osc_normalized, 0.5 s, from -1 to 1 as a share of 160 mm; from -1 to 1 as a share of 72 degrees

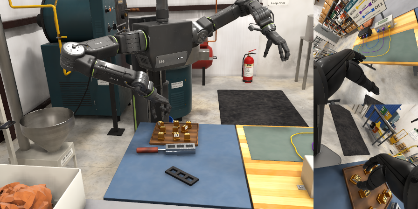R 304 -197 72, 0 0 -100, 8 100 0, 40, tips 13 13 105, 20 66 106, 5 66 105, -8 33 56, -18 33 50. L 502 306 289, 0 0 -100, -100 0 0, 81, tips 13 10 103, 18 -89 104, 3 -89 105, -11 -90 102, -24 -88 86. Base. Camera 1324 -850 598, -79 49 -37, 54 84 -4

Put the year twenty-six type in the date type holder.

[-0.003, 0.002, -0.181, -0.006, -0.004, 0.007, 0.43, 0.001, 0.027, 0.000, 0.000, -0.051, 0.000, 0.000, -0.043, 0.000, 0.000, 0.000, 0.000, 0.000, 0.000, 0.000, 0.000, 0.000, 0.000, 0.000, 0.000, 0.000, -1.00, 0.000, 0.000, 0.000, 0.000, 0.000, 0.000, 0.000, 0.000, 0.000, 0.000, 0.000, 0.000, 0.000, 0.000, 0.000, 0.000, 0.000, 0.000]
